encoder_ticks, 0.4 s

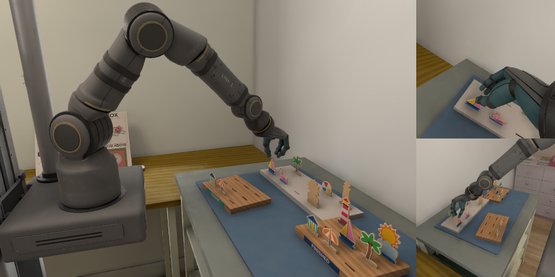R joints 25 33 37 107 -25 4 27, 565 125 86, 4 34 -94, 100 5 6, 14, tips 12 26 105, 18 52 106, 3 52 106. Torso joints 533. Base. Camera 198 -697 396, 19 94 -28, 98 -21 -4
2332,2427,2468,3268,1768,2089,2357,14,12,26,105,18,52,106,3,52,106,533,0,0,2048

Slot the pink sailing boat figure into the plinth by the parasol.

2279,2463,2403,3269,1766,2037,2358,0,12,37,104,17,43,105,3,43,105,533,0,0,2048
